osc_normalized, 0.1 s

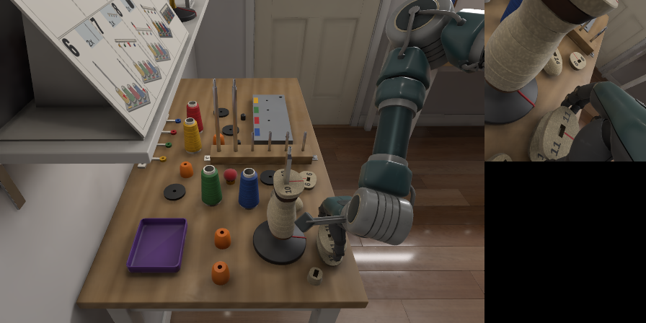R 357 -291 51, -5 -3 -100, 21 -98 2, 71, tips 16 3 124, 24 90 126, 6 89 125, -9 41 59, -21 41 54. Base. Camera 475 139 591, 13 -76 -63, -99 -16 -1

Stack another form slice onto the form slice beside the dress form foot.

[-0.001, 0.000, -0.030, 0.001, 0.001, -0.014, -0.18, 0.000, 0.000, 0.000, 0.000, 0.000, 0.000, 0.000, 0.000, 0.000, -0.006, 0.010, -0.007, 0.000, 0.000, 0.000, 0.000, 0.000, 0.000]
